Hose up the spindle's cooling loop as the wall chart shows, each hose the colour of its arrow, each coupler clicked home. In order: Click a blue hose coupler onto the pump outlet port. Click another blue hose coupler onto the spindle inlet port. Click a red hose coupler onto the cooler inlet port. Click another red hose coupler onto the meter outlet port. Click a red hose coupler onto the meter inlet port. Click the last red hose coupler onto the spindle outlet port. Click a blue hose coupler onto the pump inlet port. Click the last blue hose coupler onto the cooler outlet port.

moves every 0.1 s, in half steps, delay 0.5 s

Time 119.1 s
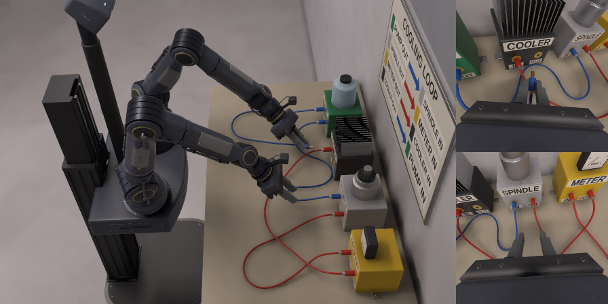C546 R533816504564577497494500400032e435722495 L548829566566566463461487409015e455734587

L522510474501478508500
L537514478501484506500
L547514490
L541510498
L523502502500500500500
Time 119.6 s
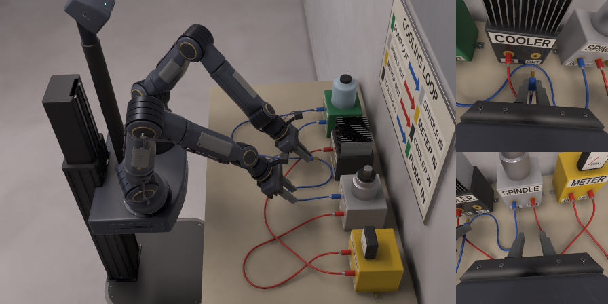C546 R533816504564577497494500400032e435722495 L551832555566573483490487401015e461735593

hold
hold
hold
L504500501
L512500501499498502500
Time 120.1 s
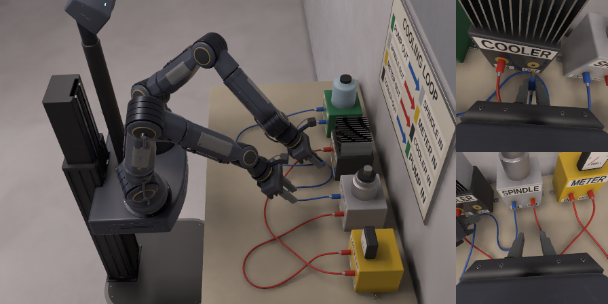C546 R533816504564577497494500400032e435722495 L560835552565575490500487401015e471743595

L516500502
L516498502499500502500
L516498499
L514498501
L514498501
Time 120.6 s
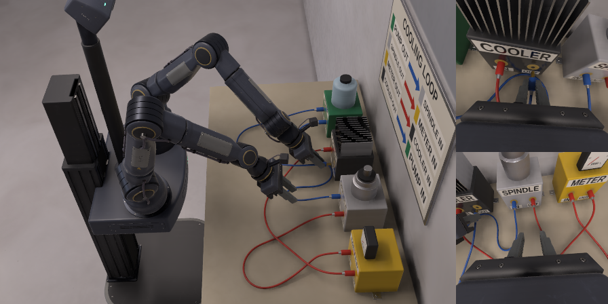C546 R533816504564577497494500400032e435722495 L561835552565576490500487401015e472744595

L517498500
L519498502
L517498500
L520498500
L522498501
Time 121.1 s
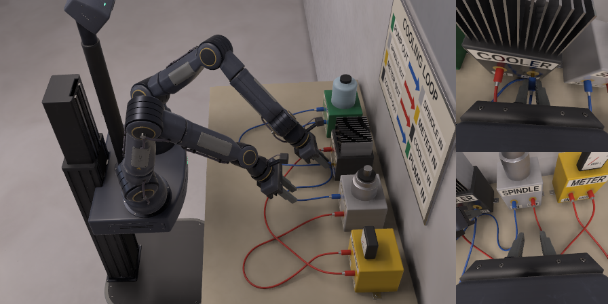C546 R533816504564577497494500400032e435722495 L565835552564577490501487401015e475747597

L522498501
L519498502
L522498501
L519498502
L512498501
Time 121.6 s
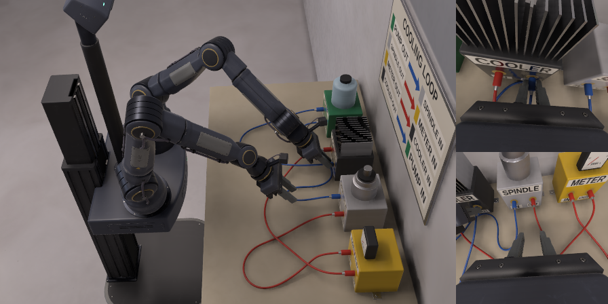C546 R532816504564577497494500400032e435722495 L567835552563577491501487401015e477749598

L502498501
L496498502
L494496501
hold
hold
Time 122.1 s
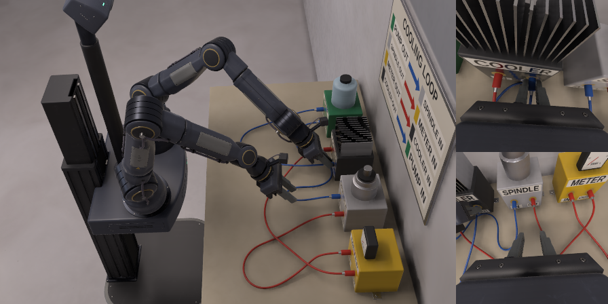C546 R532816504564577497494500400032e435722495 L568835552562578490501487401015e478750599

L494496501500500500517
hold
hold
hold
hold
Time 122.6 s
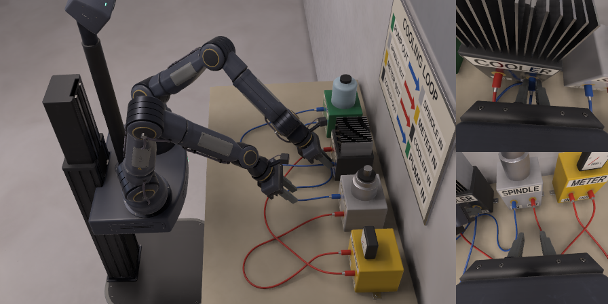C546 R533816504564577497494500400032e435722495 L568835552564576490500487401015e477748598

L499500502
L488490503
L466472505
L446454505
L435444503
L428438503501500498540
